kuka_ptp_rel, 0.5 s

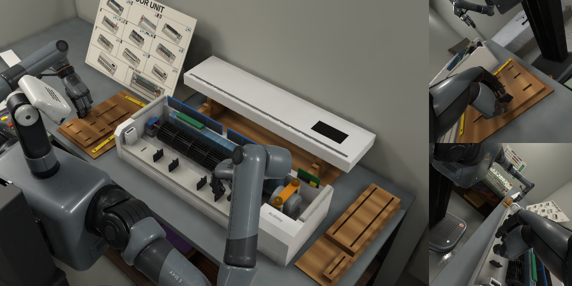R joints -23 69 59 130 135 -102 -46, 309 -342 225, 2 7 -100, 11 99 8, 15, tips 16 31 123, 25 63 125, 6 62 124, -13 40 67. L joints 37 75 -30 78 124 -97 -93, 511 395 54, -1 -12 -99, 24 96 -12, 20, tips 17 -29 123, 25 -65 124, 6 -65 124, -13 -40 66. Torso joints 554. Base. Camera -378 -718 1165, 62 37 -69, 51 -86 0

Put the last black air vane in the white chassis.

R: GRIP(15.3)
L: PTP_REL {A1 0.01, A2 -0.05, A3 0.00, A4 -0.05, A5 -0.04, A6 -0.01, A7 -0.01}
L: GRIP(6.8)
L: SET_thumb({thumb_x 0.0, thumb_y -4.0, thumb_z 0.0})
L: SET_index({index_x -0.6, index_y 7.4, index_z 0.1})
L: SET_middle({middle_x 0.0, middle_y 8.5, middle_z 0.1})
